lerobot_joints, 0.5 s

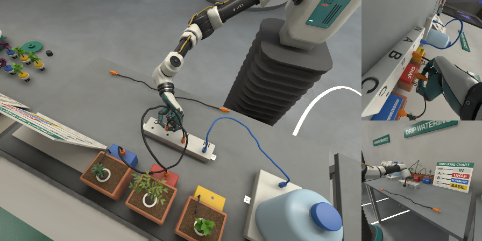R joints 7 52 82 112 -39 -143, 556 -458 99, 92 -16 -37, 17 99 0, 4, tips 18 33 106, 18 59 107, 6 45 62, -10 43 56, -22 42 51. Torso joints 365. Base. Camera 878 -366 681, -55 -7 -83, -26 96 9
{"j1.pos": 7.4, "j2.pos": 51.7, "j3.pos": 82.2, "j4.pos": 112.0, "j5.pos": -39.2, "j6.pos": -142.8, "grip.pos": 4, "thumb_x.pos": 18.2, "thumb_y.pos": 33.5, "thumb_z.pos": 106.2, "index_x.pos": 18.3, "index_y.pos": 59.0, "index_z.pos": 107.3, "middle_x.pos": 6.5, "middle_y.pos": 45.0, "middle_z.pos": 62.2, "ring_x.pos": -10.2, "ring_y.pos": 43.4, "ring_z.pos": 55.7, "little_x.pos": -22.2, "little_y.pos": 42.2, "little_z.pos": 50.7, "t1.pos": 364.7, "forward.pos": 0.0, "left.pos": 0.0, "turn_left.pos": 0.0}

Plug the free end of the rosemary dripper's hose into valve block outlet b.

{"j1.pos": 7.2, "j2.pos": 51.8, "j3.pos": 82.4, "j4.pos": 111.9, "j5.pos": -39.1, "j6.pos": -142.5, "grip.pos": 0, "thumb_x.pos": 19.2, "thumb_y.pos": 39.8, "thumb_z.pos": 102.7, "index_x.pos": 19.4, "index_y.pos": 52.2, "index_z.pos": 104.2, "middle_x.pos": 6.5, "middle_y.pos": 45.0, "middle_z.pos": 62.2, "ring_x.pos": -10.5, "ring_y.pos": 42.9, "ring_z.pos": 55.1, "little_x.pos": -21.5, "little_y.pos": 41.4, "little_z.pos": 51.5, "t1.pos": 364.7, "forward.pos": 0.0, "left.pos": 0.1, "turn_left.pos": 0.0}
